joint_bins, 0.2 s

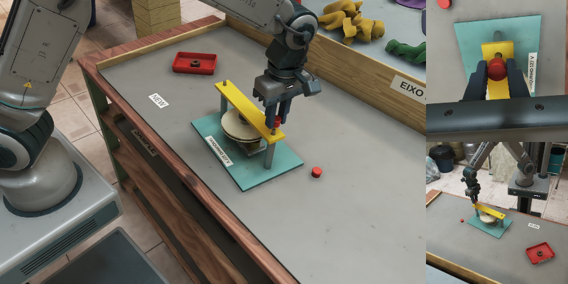R joints 48 30 21 95 -12 58 83, 508 -284 181, 1 0 -100, -96 28 -1, 23. Torso joints 494. Base. Camera 15 -579 661, 50 51 -70, 71 -70 0

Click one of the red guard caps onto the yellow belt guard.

127 130 127 131 127 123 129 1 128 128 128 128
